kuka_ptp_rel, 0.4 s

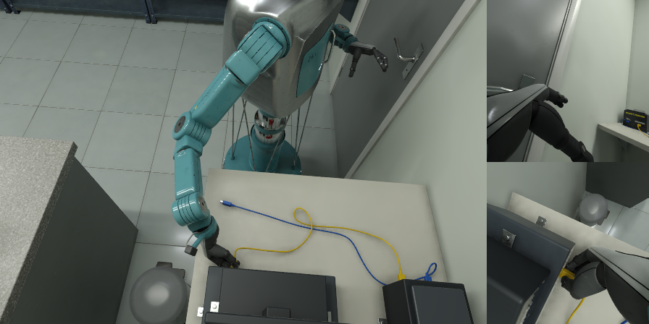R joints -23 39 63 91 65 -83 123, 280 -671 55, 92 12 -37, -34 -20 -92, 6, tips 19 52 118, 22 74 127, 2 72 126. L joints -42 -7 23 129 112 -50 -48, 279 192 78, 51 -80 -30, -80 -32 -51, 96, tips 15 12 123, 21 -106 124, 4 -106 125. Torso joints 380. Base. Camera 378 -822 936, -26 42 -87, 82 57 3

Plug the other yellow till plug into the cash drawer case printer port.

R: PTP_REL {A1 0.02, A2 0.02, A3 -0.05, A4 -0.01, A5 -0.02, A6 0.01, A7 0.03}
R: GRIP(49.6)
R: SET_thumb({thumb_x -4.0, thumb_y -32.1, thumb_z 7.0})
R: SET_index({index_x -1.5, index_y 10.0, index_z -1.2})
R: SET_middle({middle_x 0.0, middle_y 8.8, middle_z 0.2})
L: PTP_REL {A1 0.04, A2 0.03, A3 -0.01, A4 -0.02, A5 -0.04, A6 0.04, A7 0.05}
SET_base({forward -0.2, left 0.3, turn_left -0.02})
